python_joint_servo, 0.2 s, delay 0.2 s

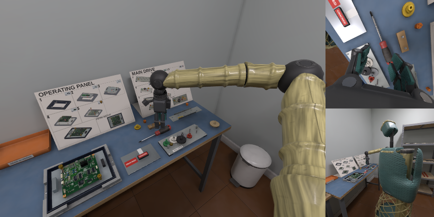R joints 112 50 69 112 102 82 -5, 684 -215 107, -1 -1 -100, 89 -45 -1, 60. Torso joints 590. Base. Head -20 35. Camera 133 -31 605, 77 -27 -58, -33 -94 0
arm.servo_j([1.947, 0.877, 1.200, 1.958, 1.772, 1.426, -0.081])
arm.gripper.move(0.060)
torso.move(0.590)
base.move(0.000, 0.000, 0.000)
head.move(-0.341, 0.619)

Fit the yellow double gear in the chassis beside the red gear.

arm.servo_j([1.897, 0.688, 1.232, 1.769, 1.795, 1.402, -0.083])
